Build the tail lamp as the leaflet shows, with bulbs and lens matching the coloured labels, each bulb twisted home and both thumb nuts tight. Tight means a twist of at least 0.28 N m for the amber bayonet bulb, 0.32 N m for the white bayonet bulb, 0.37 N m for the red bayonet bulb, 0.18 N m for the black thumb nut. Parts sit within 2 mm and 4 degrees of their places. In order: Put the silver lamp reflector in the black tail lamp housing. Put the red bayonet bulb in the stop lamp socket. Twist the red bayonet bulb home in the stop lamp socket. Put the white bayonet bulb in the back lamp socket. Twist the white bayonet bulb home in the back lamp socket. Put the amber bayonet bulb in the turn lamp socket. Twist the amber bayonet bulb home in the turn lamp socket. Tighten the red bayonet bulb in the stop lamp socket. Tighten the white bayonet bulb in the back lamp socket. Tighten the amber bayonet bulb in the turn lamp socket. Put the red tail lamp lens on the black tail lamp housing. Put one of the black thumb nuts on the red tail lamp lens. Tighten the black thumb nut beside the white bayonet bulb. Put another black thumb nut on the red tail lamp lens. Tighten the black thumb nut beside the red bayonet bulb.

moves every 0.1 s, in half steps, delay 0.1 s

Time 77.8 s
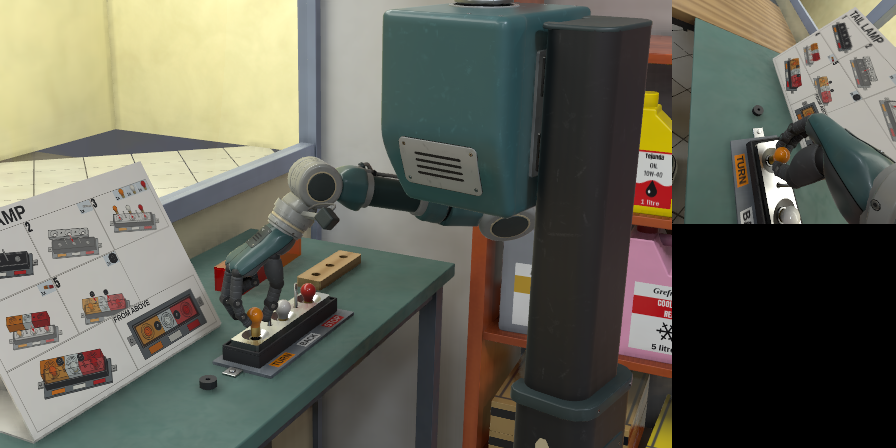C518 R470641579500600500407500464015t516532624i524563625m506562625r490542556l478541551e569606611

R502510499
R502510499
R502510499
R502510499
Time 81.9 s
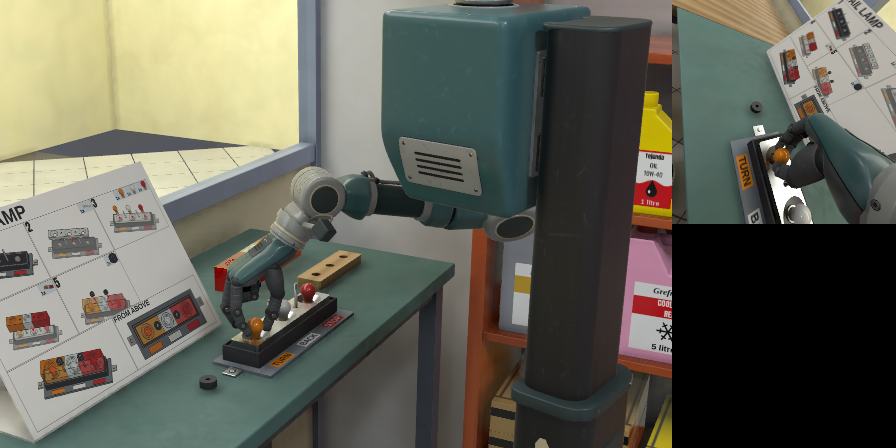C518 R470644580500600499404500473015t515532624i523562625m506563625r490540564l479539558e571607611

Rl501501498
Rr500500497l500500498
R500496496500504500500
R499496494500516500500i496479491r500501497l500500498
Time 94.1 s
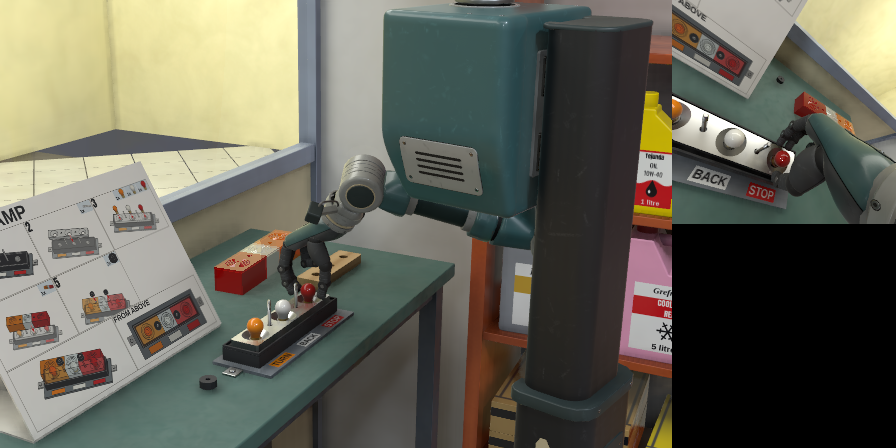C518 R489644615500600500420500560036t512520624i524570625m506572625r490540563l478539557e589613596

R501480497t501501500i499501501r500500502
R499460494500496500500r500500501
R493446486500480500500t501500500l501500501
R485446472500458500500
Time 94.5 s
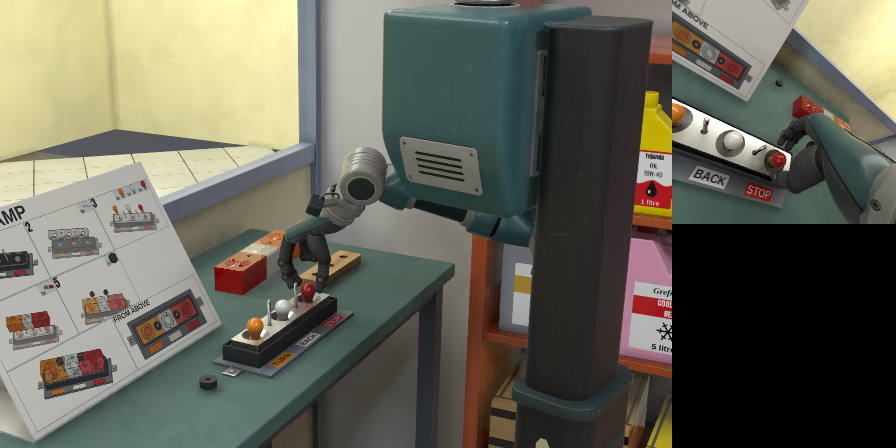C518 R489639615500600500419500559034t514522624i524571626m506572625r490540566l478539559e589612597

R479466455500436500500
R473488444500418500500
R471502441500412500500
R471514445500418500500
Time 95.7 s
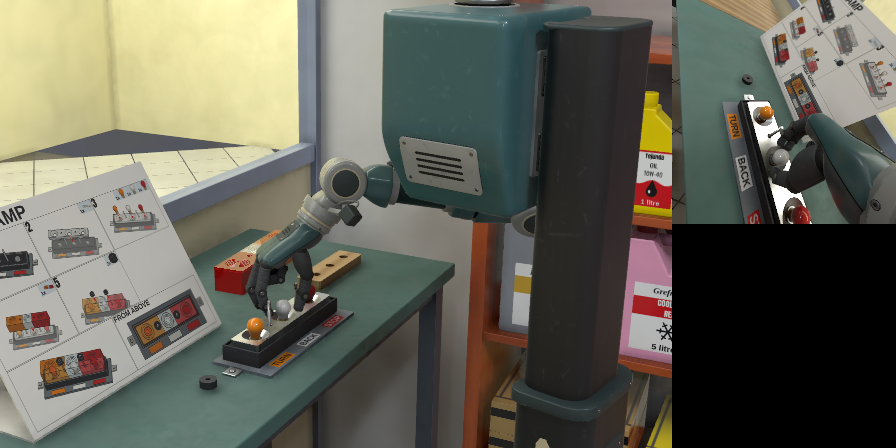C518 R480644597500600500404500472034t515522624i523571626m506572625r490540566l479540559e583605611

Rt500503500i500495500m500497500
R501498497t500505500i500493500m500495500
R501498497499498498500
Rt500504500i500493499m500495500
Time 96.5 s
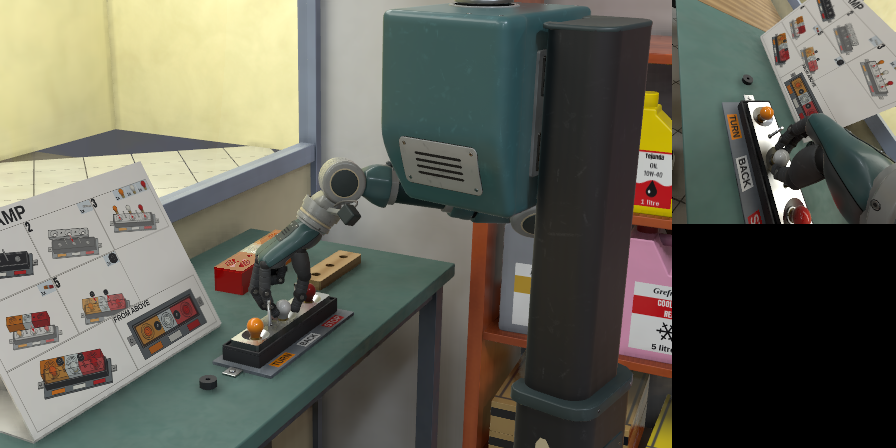C518 R480644597500600500404500473020t515528625i524561626m507564626r490540566l479540559e583605611

R502500495500528500500t503527490i498487495m499488494r500500497l500500498
R502500495502536499500t505539482i497480492m499482490
R500498496502538499500t505531488i498485495m499485493r500500497l501500497
R497498495500540500500t507533485i497484493m499483491r500500497
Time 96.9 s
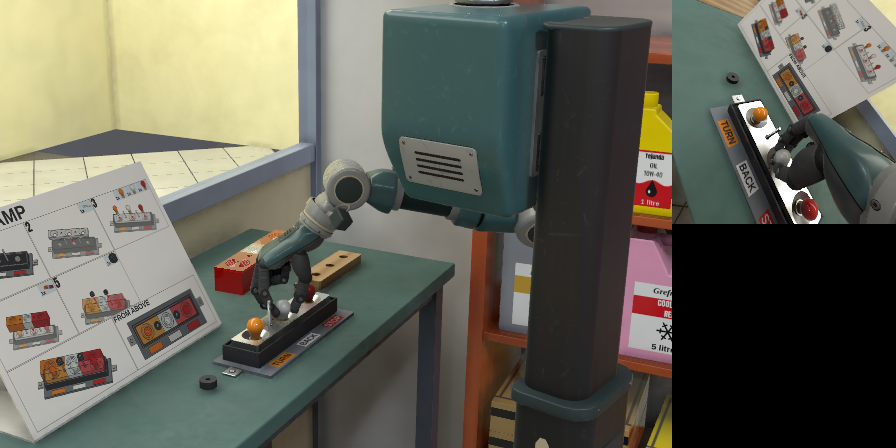C518 R480644597501600499400501495015t512531623i524559625m506563625r490540564l479540558e584608607

R497496495500540500500t509537482i496483492m499481490r500500497l501500498
R498496496502540499500t512541479i496482492m500479489r500500497l500500498
R496496497503540501500m500478489r500500497l500500498
R496496497503540501500t516540479m498477488l500500498
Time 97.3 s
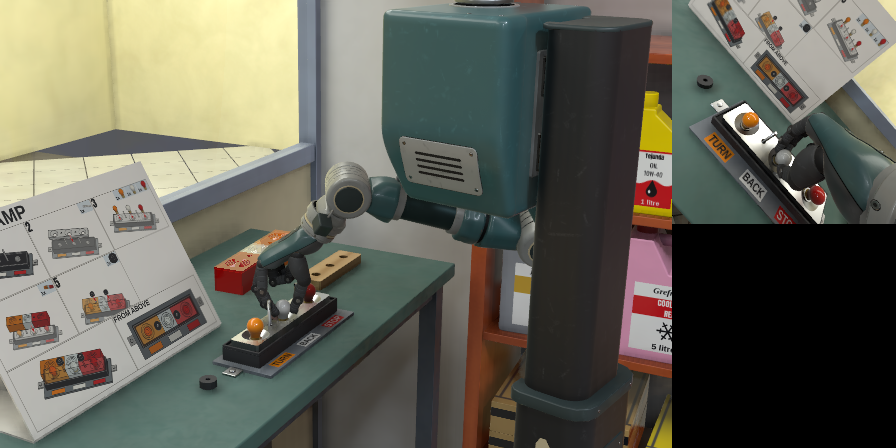C518 R480645597501600499403501524014t508532623i524557624m510564625r490540560l479540555e584613598

R497496495502538499500r500501497l500501498
R498496496502538499500t518540478l500501498
R497494499502540499500t521540478i496485493m496476487l500501498
R497494499502540499500
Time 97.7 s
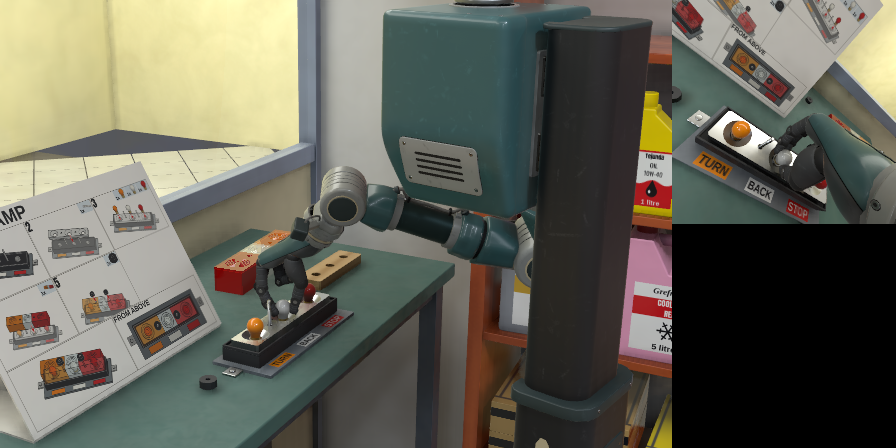C518 R479645596500600499414501551012t503533622i524555624m508564625r490541557l479541552e581618588

R497494499502538499500t524540478r499501499l500501499
R498494501502524499500t525541477m497475486
hold
Ri498488494r500502499
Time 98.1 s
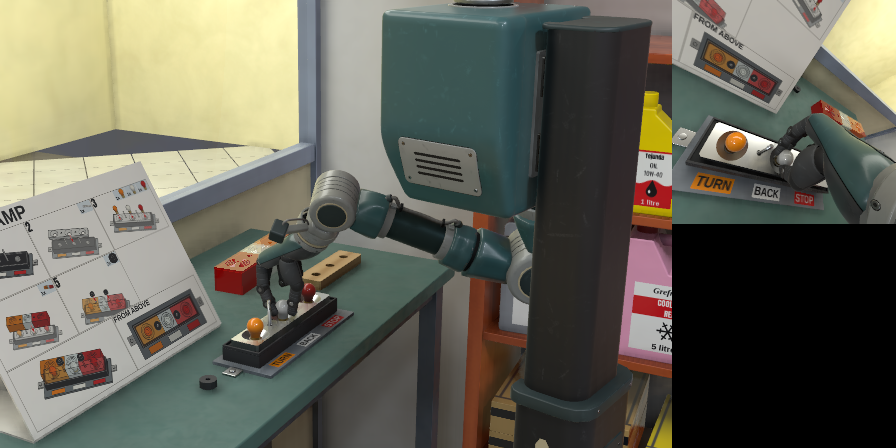C518 R479645596500600499426500567011t504533622i523553623m506564625r490541556l478542551e577621580

Rt525541477m500476487
R501500497500500500500
hold
Ri496486493m498475486
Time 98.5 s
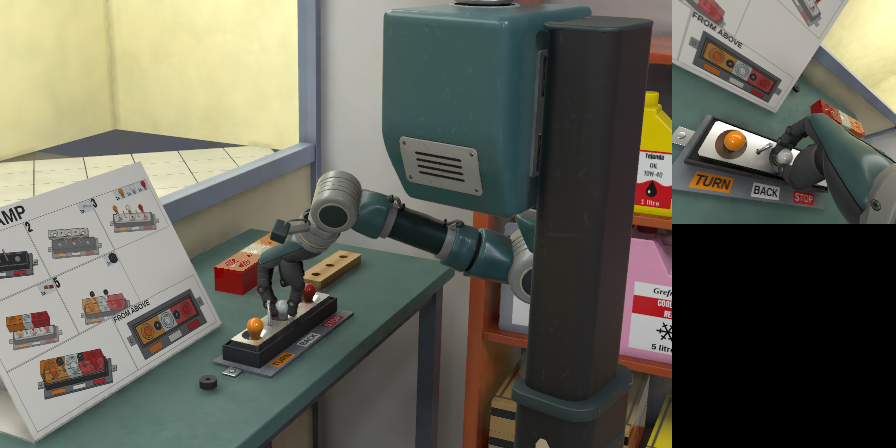C518 R479645597499600499426500567010t506534622i525554623m507564625r490543556l478542551e577621580

hold
R498500496500500500500
R498500496t522539478i493485492m498474485
hold
hold
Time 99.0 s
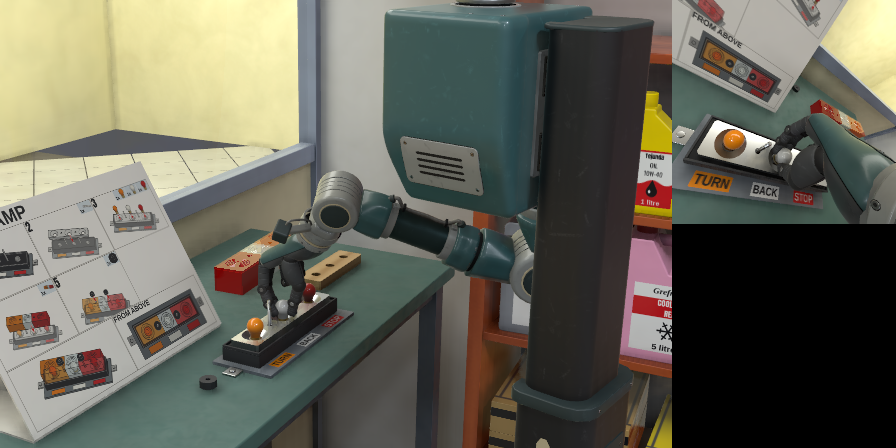C518 R480645597499600499426500567010t507534622i525554623m506564625r490543556l478542551e578621580

Rt498526485i501483493m501477489
Rt492507497i502487494m501482491
Rt491501502i502489495m501484492
R515496494t492501500
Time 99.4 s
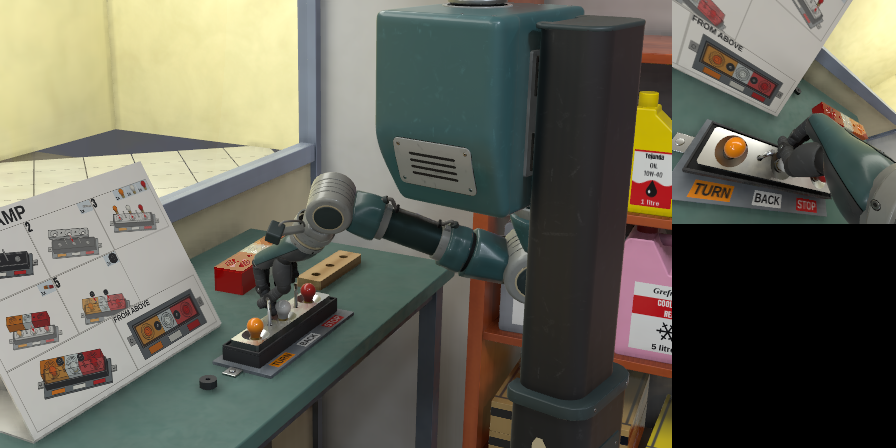C518 R477646597499600499426499567000t529565608i518550622m503557624r490543556l478542551e577621580

R513496495t493499501i499489493
R513494495501494497500t492488507i501496496m500490494r500499502l500499501
R514490497500490496500t492470513i504512501m501504499r500499504l501499503
R512488498501490497500t490457516i503522503m501513501r500498508l501498507
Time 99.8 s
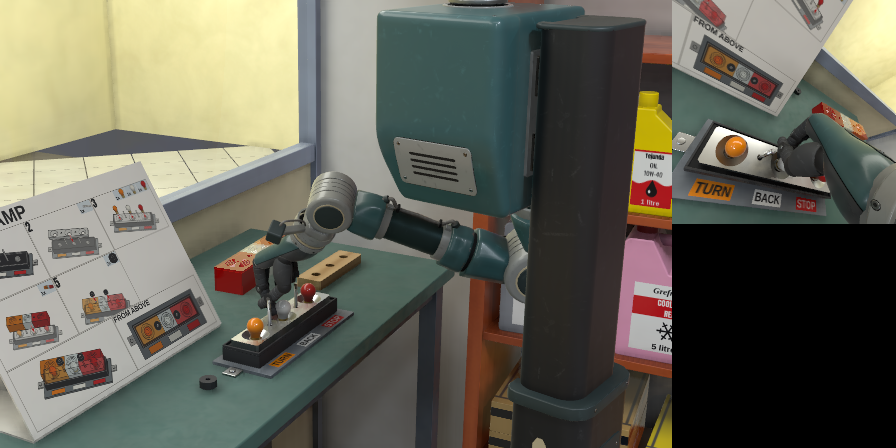C518 R477645597499600500425499566000t528564609i517551622m505558624r490543556l478542551e577621581

R509490500502490499500t491458514i502524502m502512500r500499505l500499504
R504498500t491473506i503516501m501510500
R500502500499494498500t494489501i502504500m501504500r500500502l500500502
Rt496498500i502498501m500500501
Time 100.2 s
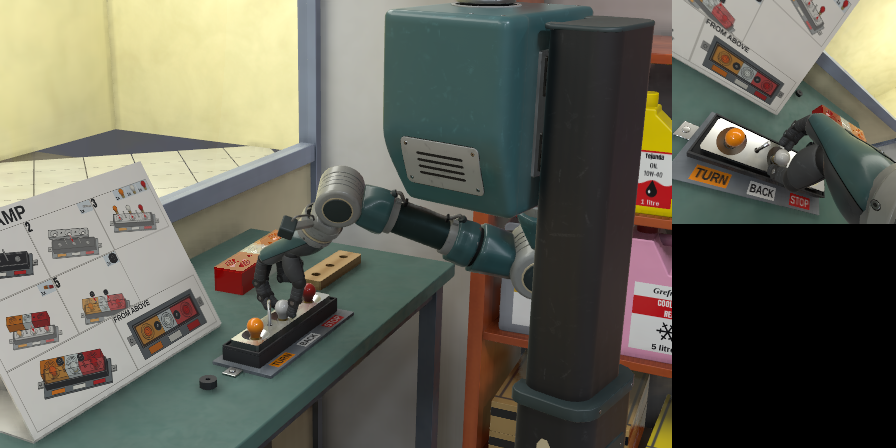C518 R480644597500600500421500561037t520522625i521575624m506572625r490541563l478540556e578620583

Rt498501500m500498500r500500502
Rt500502500i501498501r500500502l500500501
Rt500502500i501498500
Rr500499501
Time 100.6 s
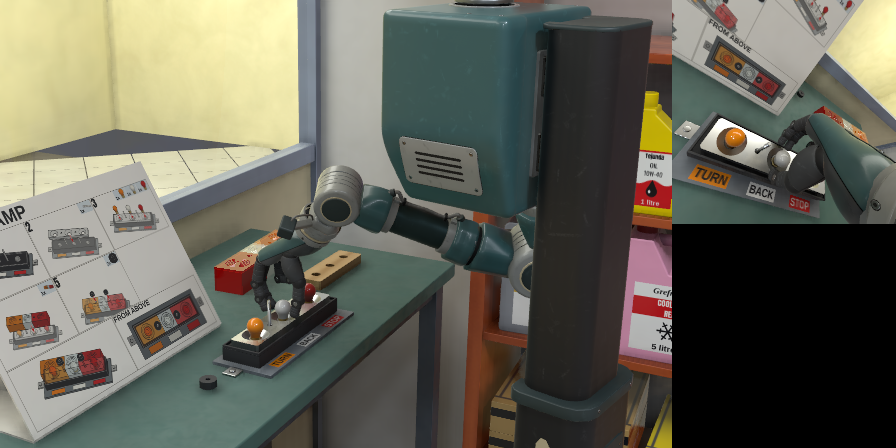C518 R479644597500600499420501560038t516520625i523573625m506572625r490541565l478540559e578620584

Rl501499501
hold
R502500499t499501499i500499500
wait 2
R501496497
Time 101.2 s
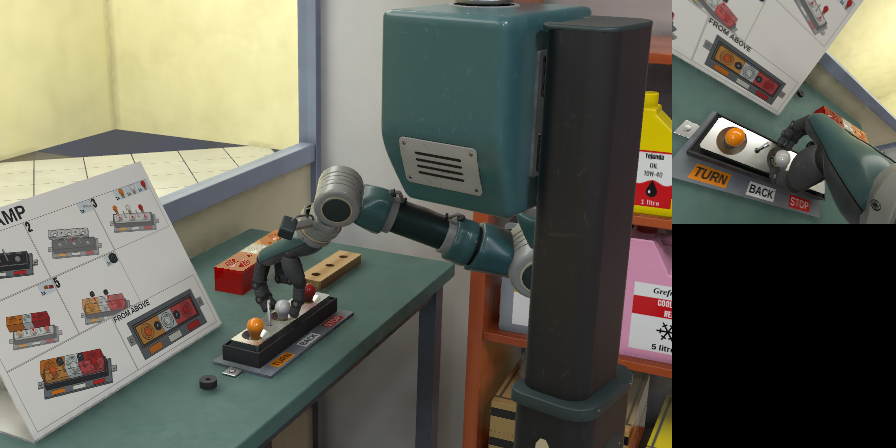C518 R479644597500600499420501559034t515522624i523572625m506571625r490540566l479539560e578620584

R500480496
R497462495500498500500
R493448486500482500500
R488444472500462500500
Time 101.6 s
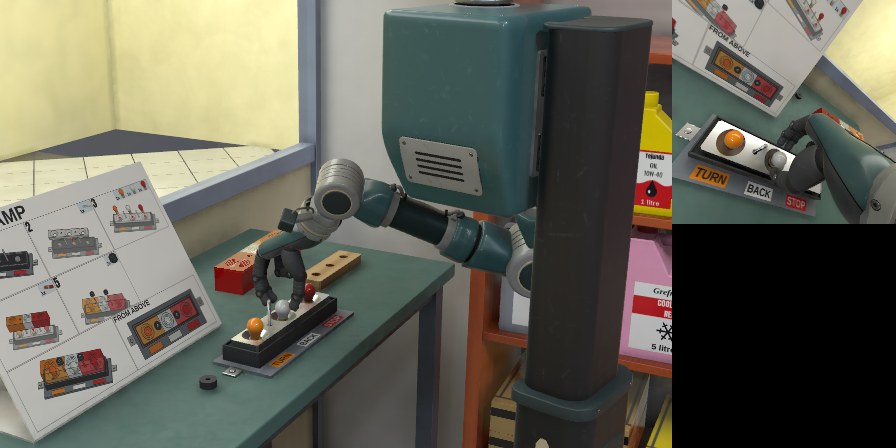C518 R479640597500600500419500559034t515522624i523571625m506571625r490540566l479539560e577620584

R481462458500438500500
R472486447500420500500
R470502441500412500500
R470512443498416501500
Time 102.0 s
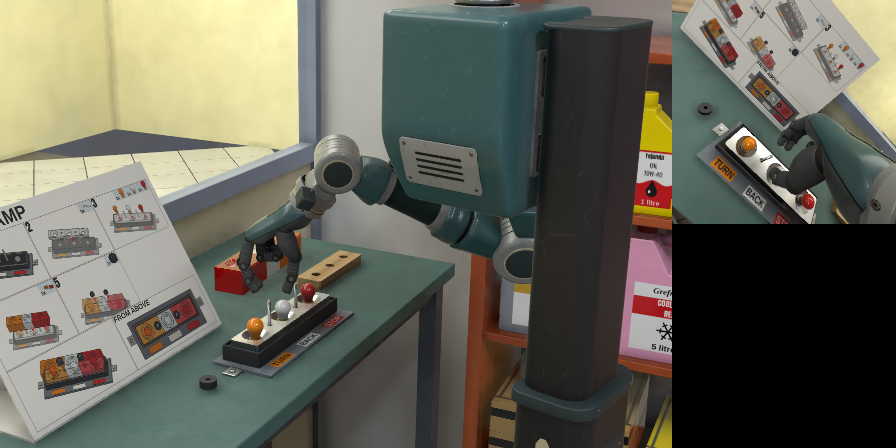C518 R475632589500600500402500520034t515522624i523571625m506571625r490540566l479539560e573617594

R480534457499438503500
R489554474499464503500
R498552488498484501500
R500538496
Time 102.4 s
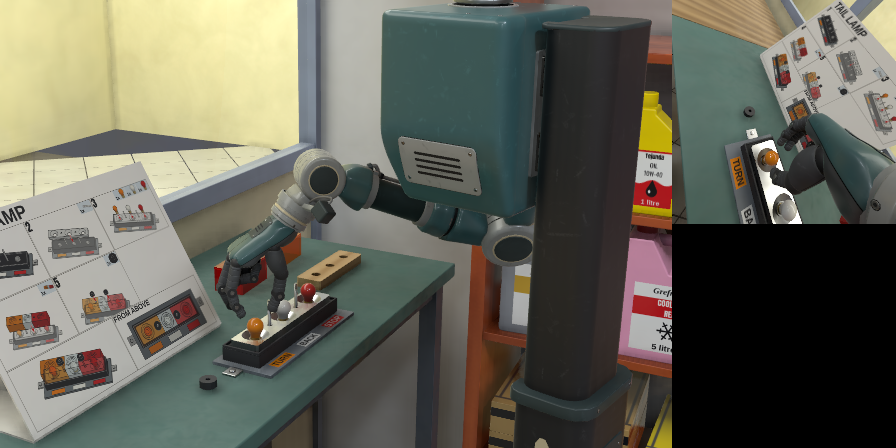C518 R470639580500600501404500474034t515522624i523571625m506571625r490540566l479539560e570613601

R501520497
hold
hold
R499500498
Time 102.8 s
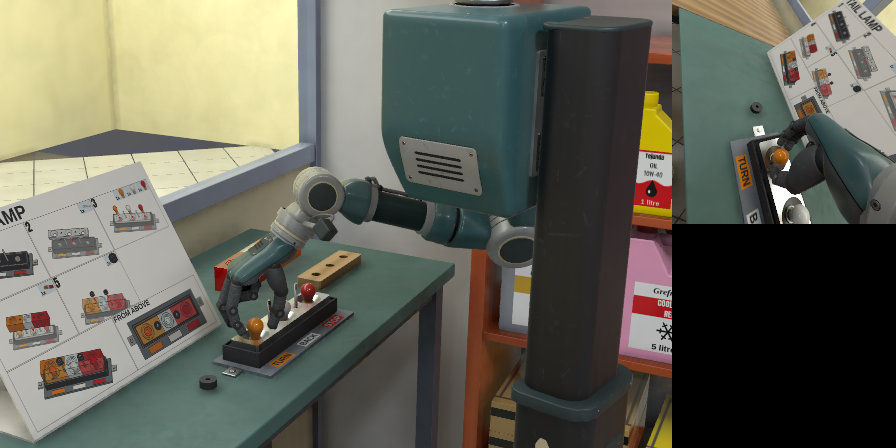C518 R470644580500600500404500472034t515522624i523571625m506571625r490540566l479539560e572614600

Rt500502500i500498500m500497500
Rt500504500i500496500m500495500
R501500497
Rt500503500i500496500m500495500
Rt500503500i500496500m500495500
R501500497500502500500i500496500m500495500
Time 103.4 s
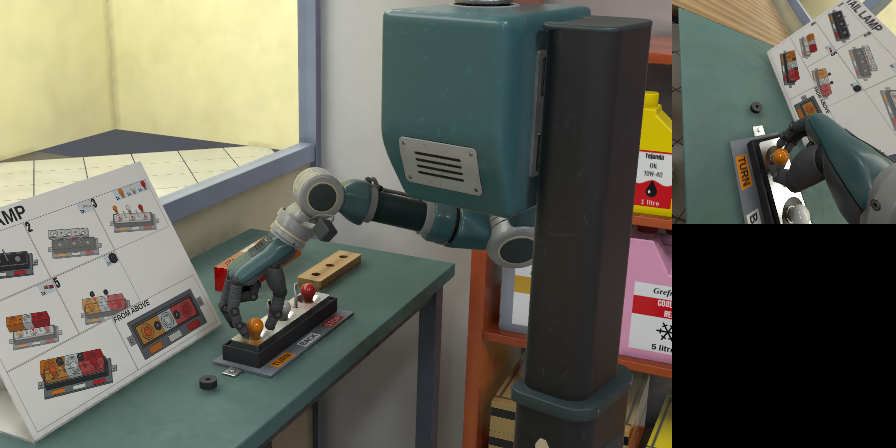C518 R470644580500600500404500472026t515526624i523567625m506566625r490540566l479539560e572614600

R501500497500506500500t500503500i500496500m499500500
R500500496500516500500t500503500i500496500m500501499
R500500496500528500500t500504500i500501500
R500500496500534500500t500506499i500497499m500495499
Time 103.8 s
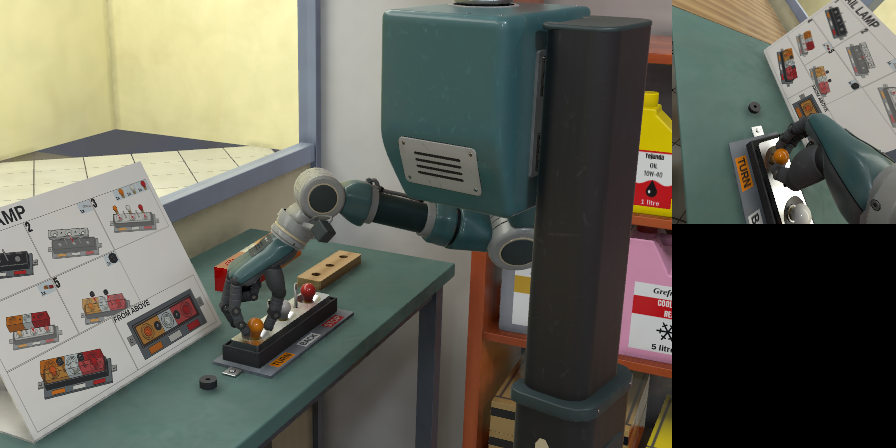C518 R470644579500600500403500478021t515528624i524563625m506565625r490540566l479539560e572615599

R500498496502536499500t502518494i499491497m500489496r500500498l500500498
R500498496502536499500t504528489i498485495m499483494r500500497l501500497
R500498496501536502500t506533485i497483494m499481492
R498498496501536502500t506530487i497486494m499483492r500500497l501501497
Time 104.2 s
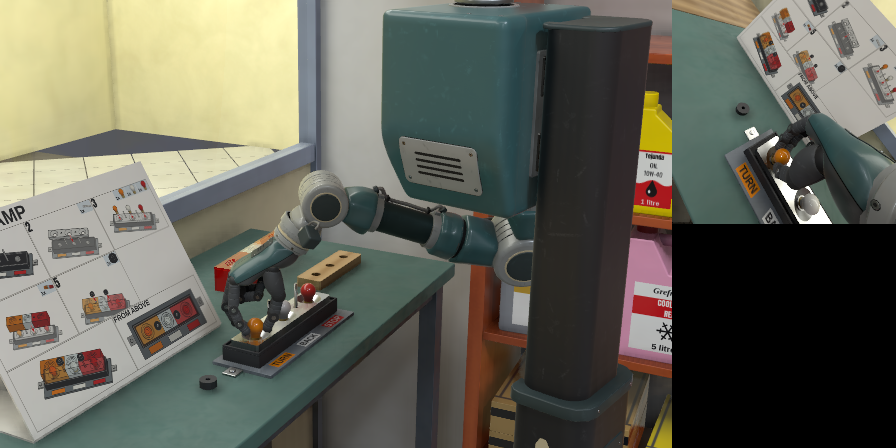C518 R470644579500600500400500504017t513531624i524561625m507564625r490540564l479539558e573618590

R498496496502536499500t509534484i497485493m499480490r500500497
R498496496502536499500t511537481i497483493m498478489l500500498
R496496497500536500500t513539479i497483492m498477488r500500497l500500498
R496496497500538500500i496484493l500500498e485506472
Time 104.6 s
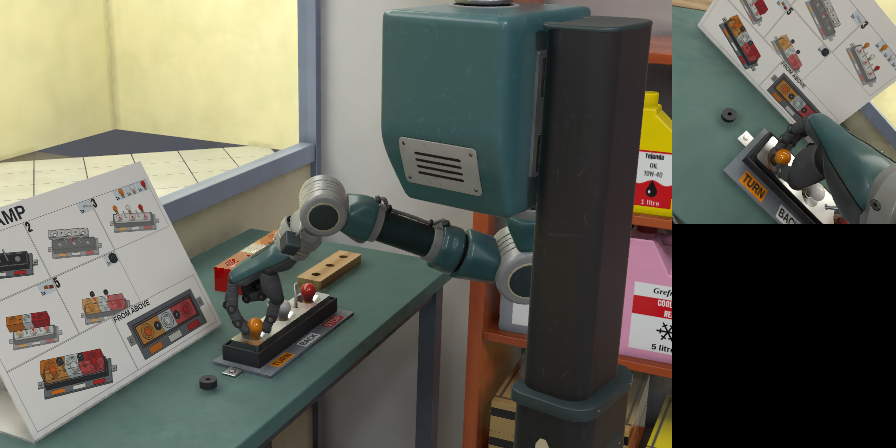C518 R470645579500600500405500530014t509532623i524559624m506564625r490540561l479539555e572622580

R495494498502538499500i495482492m506482490r500501497l500501498e481502490
R495494498503536501500e477502499
R495494498503534501500t518536480l500501498e478502500
R493492490500522500500t515537480i497478490r499501498
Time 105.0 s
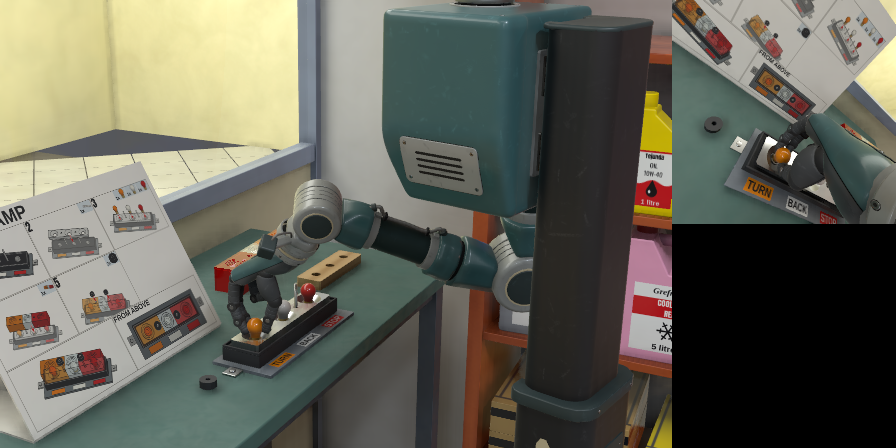C518 R470645580500600500417500555013t509533622i523562625m509561625r490540558l479540553e569623577

R494492488
hold
R494492488499498503500t516538479m494480489r500502499l500501499
hold
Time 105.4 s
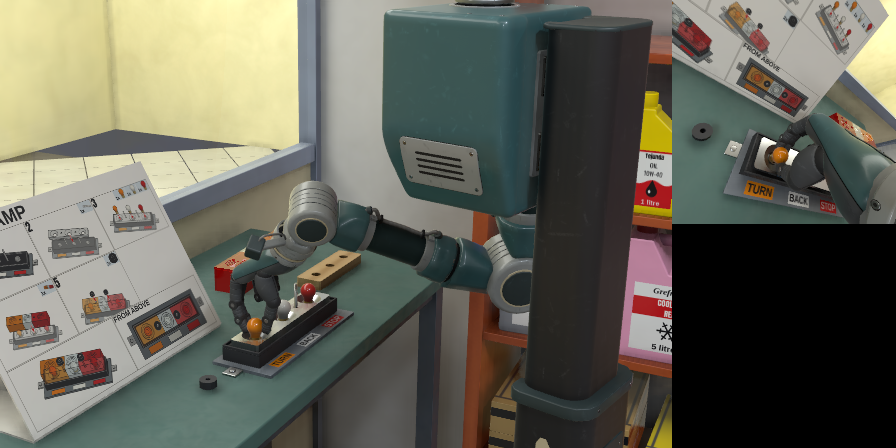C518 R471645580501600501423500564013t510533622i524562625m510561624r490541556l478541551e567623576

hold
R500500496500500500500
Rt517538479
hold
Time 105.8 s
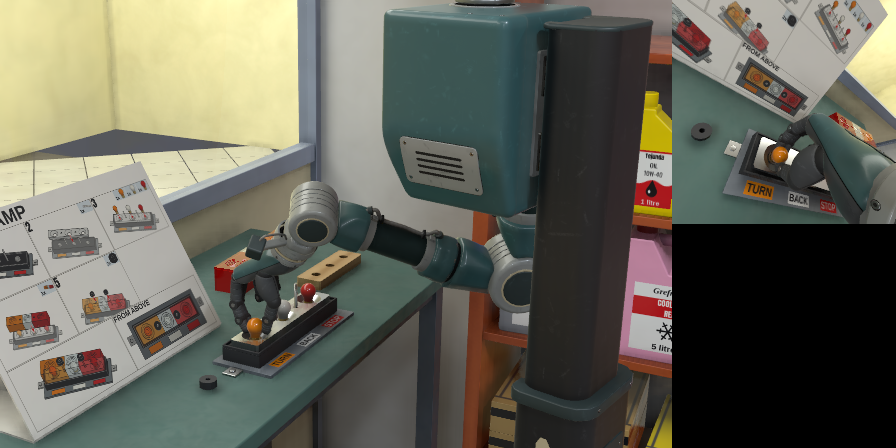C518 R471645581500600500423500564013t511533622i524562625m511560624r490543556l478542550e568623576

hold
R501500497500500500500t517538479m495480489
hold
Rt517538479i495476489m497484491
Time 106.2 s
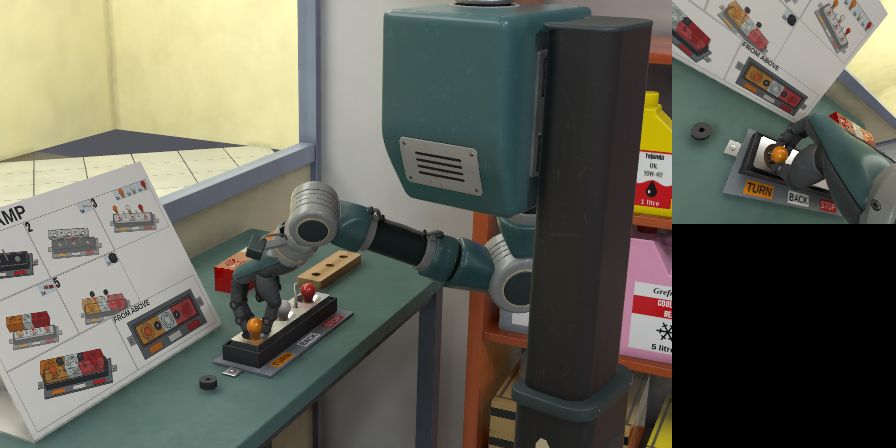C518 R471645581501600500423500564009t513534622i525563625m505553621r490543556l478542550e568623576

Ri495473487m502501501
Rt514534481i493474488m501502502
Rt513534481i489474488
Ri495473488m500497498
